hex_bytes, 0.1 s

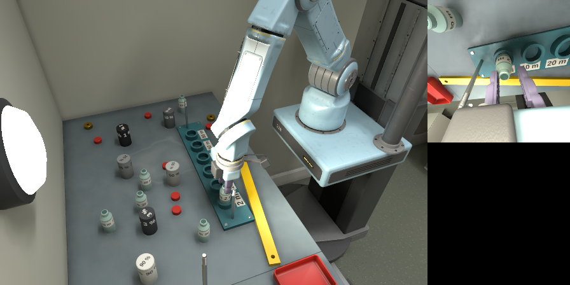R 37 650 568, -5 100 -4, -36 2 93, 30. Camera 736, 0 65 76, 100 0 0

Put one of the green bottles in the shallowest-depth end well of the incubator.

7FA7F07E7800800800965
